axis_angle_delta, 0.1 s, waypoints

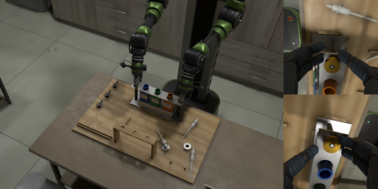R 605 -125 157, -5 -2 -100, -95 -31 6, 35, tips 0 -29 145, 12 21 145, -12 25 147. L 602 138 156, -6 4 -100, 100 -3 -6, 21, tips 0 20 146, 12 -18 147, -12 -18 147. Base. Camera 1626 400 1298, -61 -30 -73, -45 89 1

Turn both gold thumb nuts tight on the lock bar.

right position: 0.1 -0.1 0.5; rotation: 0.20 -0.34 0.92 0.8; gripper: 3.2; thumb: 0.0 0.3 0.0; index: 0.0 -0.1 -0.1; middle: 0.0 0.0 0.0
left position: 0.1 -0.1 0.1; rotation: -0.11 -0.80 -0.59 1.7; gripper: 3.0; thumb: 0.0 0.8 0.2; index: 0.0 -0.1 0.0; middle: 0.0 0.0 0.0
base: 0.0 0.0 0.0
